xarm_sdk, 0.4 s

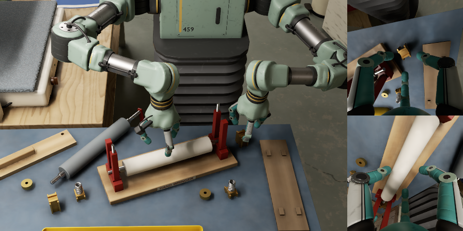R 498 -128 113, 0 1 -100, -95 -31 0, 68, tips 0 -42 146, 37 21 146, -37 21 146. L 415 124 87, -16 -6 -98, -36 93 0, 58, tips 0 37 147, 31 -19 146, -32 -18 146. Base. Camera 1491 -125 1148, -73 2 -68, 2 100 1
right.set_servo_cartesian([497.9, -128.4, 112.6, -179.8, 0.8, -72.1])
right.set_gripper_position(409)
right.move_thumb(0.0, -42.2, 146.1)
right.move_index(36.5, 21.2, 146.1)
right.move_middle(-36.5, 21.1, 146.3)
left.set_servo_cartesian([415.4, 124.5, 86.7, 179.9, -10.0, -158.7])
left.set_gripper_position(344)
left.move_thumb(0.0, 37.0, 146.8)
left.move_index(31.5, -18.8, 146.2)
left.move_middle(-31.6, -18.5, 146.5)
base.move(0.0, 0.0, 0.0)

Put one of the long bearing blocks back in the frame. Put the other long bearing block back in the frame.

right.set_servo_cartesian([531.3, -202.1, 193.0, -179.8, 3.1, -93.6])
right.set_gripper_position(320)
right.move_thumb(0.0, -33.4, 145.4)
right.move_index(26.4, 14.8, 144.8)
right.move_middle(-25.4, 14.7, 145.0)
left.set_servo_cartesian([407.9, 107.5, 70.2, 180.0, -10.0, -158.5])
left.move_thumb(0.0, 37.1, 146.8)
left.move_index(31.5, -18.9, 146.1)
left.move_middle(-31.5, -18.4, 146.4)
